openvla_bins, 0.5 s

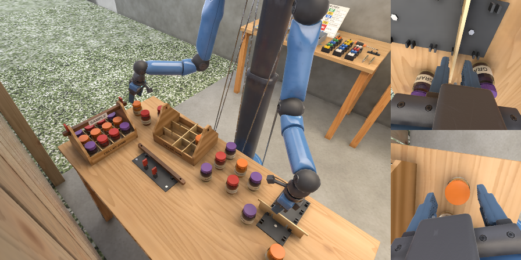R -352 -192 1366, -32 58 75, 43 -62 66, 68. L 322 302 912, -14 63 77, -69 49 -53, 24. Base. Camera 1759, 1 -72 -69

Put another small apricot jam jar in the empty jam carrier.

128 128 128 128 128 128 185 142 157 138 128 128 128 64 128 128 128
